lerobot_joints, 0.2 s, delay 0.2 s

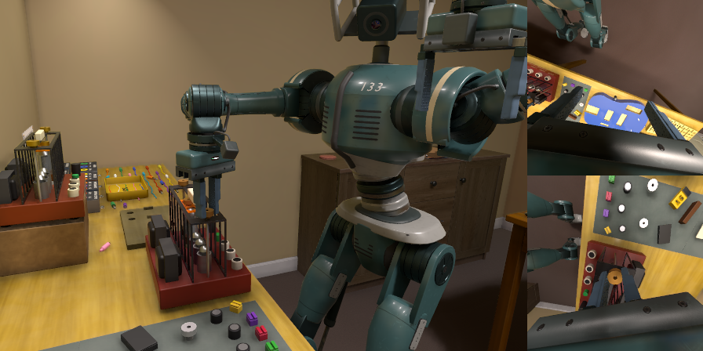R joints 87 17 -84 88 -93 95 -35, 469 -22 186, 0 0 -100, 96 28 0, 23. L joints 23 126 11 123 -42 99 -148, 252 332 408, 0 0 -100, 0 100 0, 110. Torso joints 419. Base. Camera 767 612 437, -54 -80 -25, -83 56 2
{"right_j1.pos": 87.3, "right_j2.pos": 16.6, "right_j3.pos": -83.7, "right_j4.pos": 87.6, "right_j5.pos": -92.6, "right_j6.pos": 95.3, "right_j7.pos": -35.5, "right_grip.pos": 21, "left_j1.pos": 23.0, "left_j2.pos": 125.9, "left_j3.pos": 10.7, "left_j4.pos": 122.6, "left_j5.pos": -41.9, "left_j6.pos": 98.5, "left_j7.pos": -147.6, "left_grip.pos": 100, "t1.pos": 418.9, "forward.pos": 0.0, "left.pos": 0.0, "turn_left.pos": 0.0}

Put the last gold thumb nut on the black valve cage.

{"right_j1.pos": 86.6, "right_j2.pos": 16.5, "right_j3.pos": -82.9, "right_j4.pos": 87.1, "right_j5.pos": -93.1, "right_j6.pos": 96.0, "right_j7.pos": 13.6, "right_grip.pos": 0, "left_j1.pos": 22.9, "left_j2.pos": 126.0, "left_j3.pos": 10.8, "left_j4.pos": 122.5, "left_j5.pos": -41.9, "left_j6.pos": 98.5, "left_j7.pos": -147.7, "left_grip.pos": 100, "t1.pos": 418.8, "forward.pos": 0.0, "left.pos": 0.0, "turn_left.pos": 0.0}
